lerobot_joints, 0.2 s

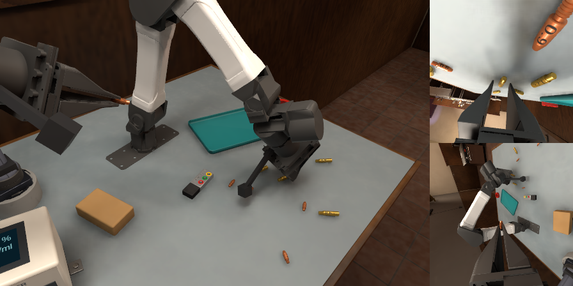R joints 52 -5 90 43 58 -117, 285 79 324, 0 86 -51, 9 -51 -86, 6. L joints -11 11 123 20 124 49, 404 439 13, 25 62 -75, -93 37 0, 30. Camera 584 -111 527, -46 64 -62, 79 62 5
{"right_j1.pos": 51.9, "right_j2.pos": -5.3, "right_j3.pos": 89.6, "right_j4.pos": 42.5, "right_j5.pos": 58.2, "right_j6.pos": -116.7, "right_grip.pos": 8, "left_j1.pos": -11.5, "left_j2.pos": 10.9, "left_j3.pos": 123.4, "left_j4.pos": 19.5, "left_j5.pos": 123.9, "left_j6.pos": 48.6, "left_grip.pos": 41}

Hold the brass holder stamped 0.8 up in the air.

{"right_j1.pos": 51.9, "right_j2.pos": -5.3, "right_j3.pos": 89.6, "right_j4.pos": 42.5, "right_j5.pos": 58.2, "right_j6.pos": -116.7, "right_grip.pos": 2, "left_j1.pos": -11.6, "left_j2.pos": 10.9, "left_j3.pos": 123.4, "left_j4.pos": 19.2, "left_j5.pos": 123.8, "left_j6.pos": 48.6, "left_grip.pos": 6}
